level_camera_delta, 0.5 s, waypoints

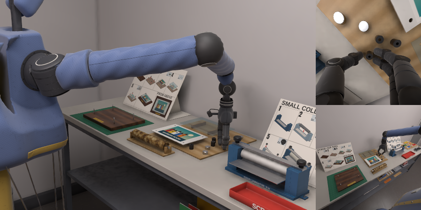R 312 734 1853, 0 100 -1, 5 1 100, 27, tips 0 -26 177, 15 24 178, -15 24 178. Camera 766, 0 29 96, 100 -1 0

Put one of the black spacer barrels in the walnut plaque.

R500500500500500500485t500510500i500492500m500492500
